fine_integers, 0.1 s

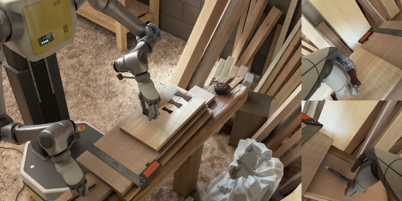R 570 -326 805, 0 0 -100, 97 -24 0, 11, tips 17 32 122, 18 70 124, 7 47 80, -11 43 71. L 553 93 868, 0 -1 -100, -96 29 0, 43, tips 14 -20 134, 26 -79 136, 7 -79 135, -11 -44 64. Base. Camera 1196 -716 1893, -45 58 -68, 79 62 1
56984,-32558,80496,24734,19363,-38,1051,1658,3169,12207,1785,7010,12362,668,4669,7989,-1069,4347,7120,55277,9282,86765,18663,-25160,70,4253,1364,-2047,13396,2563,-7916,13555,656,-7923,13530,-1081,-4420,6380,0,0,0

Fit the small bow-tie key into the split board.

56974,-32515,80521,24728,19355,-51,1025,1621,3236,12145,1772,7025,12366,655,4692,7953,-1026,4381,7125,56653,14518,86775,20411,-23827,85,2756,1549,-4217,12913,2446,-6779,13348,609,-6773,13154,-1079,-4475,6181,3,-11,-6
